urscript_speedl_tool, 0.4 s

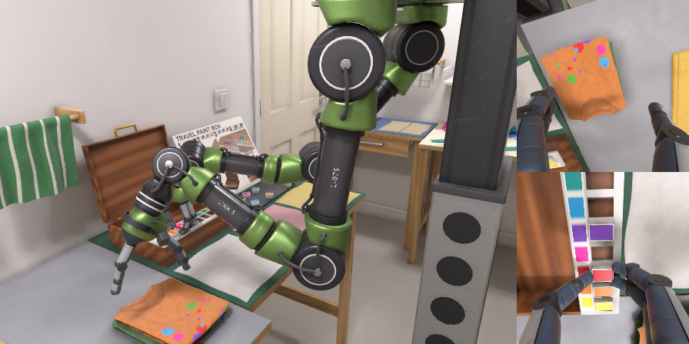R -247 553 1063, 0 100 0, 87 0 -50, 24, tips 0 -21 145, 12 21 147, -12 19 146. L -233 483 715, 0 100 0, -80 0 -60, 126, tips 0 75 145, 12 -74 147, -12 -74 147. Base. Camera 640, -1 34 94, 100 2 0

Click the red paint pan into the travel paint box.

speedl(in_tool([-0.001, -0.002, 0.008, 0.00, 0.00, 0.00]), a=5) # right
rq_move(236) # right
set_thumb([0.000, 0.000, 0.000]) # right
set_index([0.000, 0.000, 0.000]) # right
set_middle([0.000, 0.000, 0.000]) # right
speedl(in_tool([0.000, 0.000, 0.000, 0.00, 0.00, 0.00]), a=5) # left
rq_move(0) # left
set_thumb([0.000, 0.000, 0.000]) # left
set_index([0.000, 0.000, 0.000]) # left
set_middle([0.000, 0.000, 0.000]) # left
set_base([0.000, 0.000, 0.000])
